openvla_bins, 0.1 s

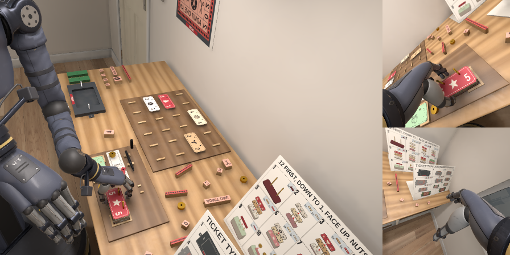R -246 148 532, -10 77 64, 92 32 -24, 96, tips 15 -12 123, 21 106 124, 4 106 125, -13 107 122, -28 104 102. L -250 232 1003, -7 77 63, -91 21 -36, 61, tips 15 -9 124, 24 -85 125, 6 -85 126, -10 -40 65, -21 -39 58. Base. Camera 882, 10 -77 -64

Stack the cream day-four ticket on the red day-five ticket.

128 128 128 128 128 128 255 128 128 128 128 128 128 128 128 128 128 128 128 128 128 128 129 120 121 128 128 128 162 128 128 128 128 128 128 128 128 128 128 128 128 128 128 128 128 128 128
